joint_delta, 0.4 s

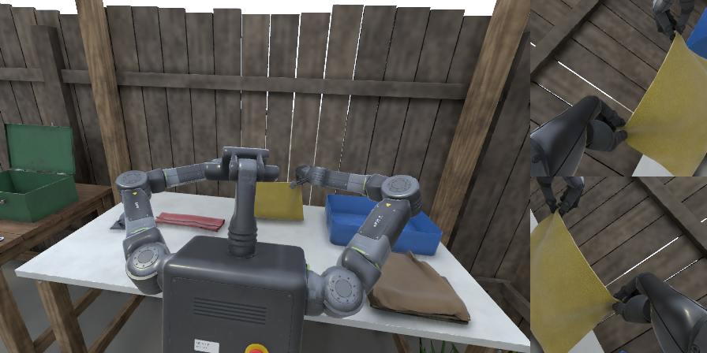R joints 139 37 -122 94 -131 30 -121, 705 -139 221, 61 0 -80, 70 47 53, 0, tips 16 50 123, 23 57 128, 2 49 124, -13 47 122, -27 49 109. L joints 124 41 -100 94 50 -40 44, 705 133 220, 60 0 -80, -70 47 -53, 0, tips 17 -40 124, 24 -52 126, 2 -46 126, -13 -47 121, -28 -49 109. Torso joints 146. Base. Camera -367 -99 641, 93 11 -35, 13 -99 4

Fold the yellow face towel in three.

R495537501589480550533500t504529482i496473488m502492496r500500500l500500500 L496536485586491464541500t501472486i495518491m502508496r500500500l500500500 B500500500
